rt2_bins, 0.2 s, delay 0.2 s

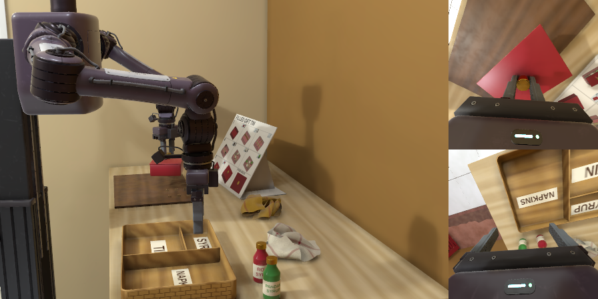R 430 -401 187, 0 -1 -100, 0 100 -1, 110. L 289 528 135, 1 0 -100, 75 66 0, 26. Base. Camera 458 -1514 573, 3 98 -20, 100 -3 -1

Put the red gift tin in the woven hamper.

0 128 128 128 128 128 128 0 130 99 129 127 127 131 214 128 128 128
